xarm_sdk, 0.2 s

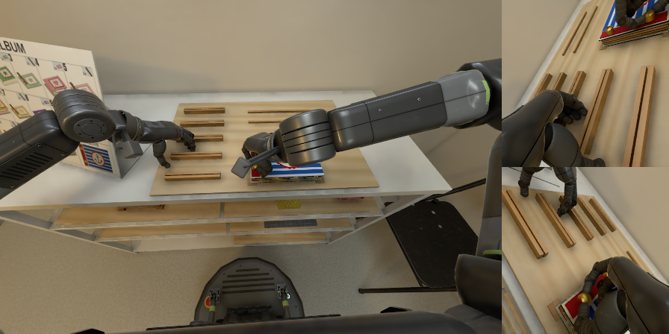R 397 -36 896, 0 0 -100, 89 45 0, 5, tips 17 33 106, 21 60 108, 6 45 63, -10 43 56, -22 42 50. L 460 187 883, 1 0 -100, -70 71 -1, 69, tips 15 -5 124, 20 -89 125, 5 -89 125, -13 -89 122, -27 -92 108. Base. Head -3 47. Camera 140 -4 1270, 57 -4 -82, -5 -100 1
right.set_servo_cartesian([397.2, -36.2, 896.0, -180.0, -0.2, 116.8])
right.set_gripper_position(41)
right.move_thumb(17.0, 32.8, 106.0)
right.move_index(21.4, 60.0, 107.7)
right.move_middle(6.1, 44.8, 63.0)
right.move_ring(-9.8, 42.8, 55.9)
right.move_little(-22.0, 42.0, 50.5)
left.set_servo_cartesian([460.2, 186.9, 882.9, -179.7, 0.2, -135.4])
left.set_gripper_position(607)
left.move_thumb(15.4, -5.2, 124.1)
left.move_index(20.5, -88.6, 125.4)
left.move_middle(4.6, -88.9, 124.7)
left.move_ring(-12.6, -89.5, 121.9)
left.move_little(-27.4, -91.6, 108.4)
base.move(0.0, 0.0, 0.0)
head.move(-3.1, 47.0)

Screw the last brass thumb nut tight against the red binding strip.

right.set_servo_cartesian([396.1, -36.6, 895.1, -179.9, 0.0, 90.5])
right.set_gripper_position(0)
right.move_thumb(20.5, 42.9, 100.9)
right.move_index(21.0, 47.2, 100.4)
right.move_middle(6.1, 44.9, 63.0)
right.move_ring(-10.0, 42.6, 55.8)
right.move_little(-21.4, 41.6, 50.7)
left.set_servo_cartesian([459.5, 187.8, 877.8, -179.9, 0.0, -135.4])
left.set_gripper_position(609)
left.move_thumb(15.8, -5.7, 124.2)
left.move_index(20.6, -87.8, 125.4)
left.move_middle(4.7, -88.9, 125.0)
left.move_ring(-12.6, -88.9, 121.8)
left.move_little(-27.5, -91.9, 108.5)
